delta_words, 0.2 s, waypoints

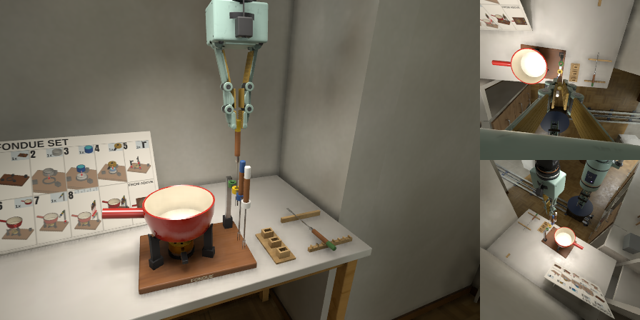R -3 118 613, 4 100 -8, 95 -1 32, 12. Camera 1200, 1 34 94, 100 -3 0

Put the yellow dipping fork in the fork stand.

R down 34 near 2 tipaway 1 close 12
